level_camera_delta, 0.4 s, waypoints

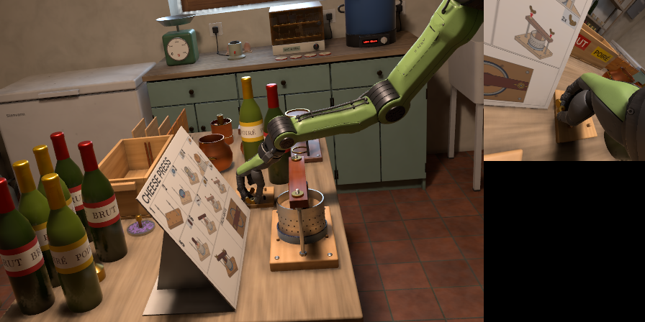R -45 618 1270, 0 100 0, -85 0 53, 9, tips 15 35 124, 24 60 126, 6 58 125, -10 41 58. Base. Camera 1408, -5 37 93, 99 12 0

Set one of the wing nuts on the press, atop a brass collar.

R500481500500502500491t501516494i498491497m500491496r500500500
